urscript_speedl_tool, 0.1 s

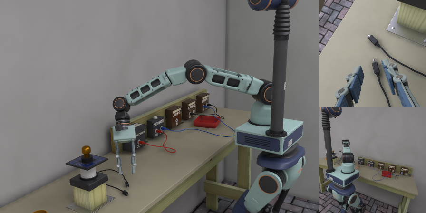R -160 635 1384, 7 87 -48, -99 0 -15, 41. Base. Camera 704, -1 26 97, 100 3 0

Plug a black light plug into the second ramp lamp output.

speedl(in_tool([-0.052, 0.019, 0.111, 0.10, -0.01, -0.16]), a=5)
rq_move(187)
set_base([0.000, 0.000, 0.00])
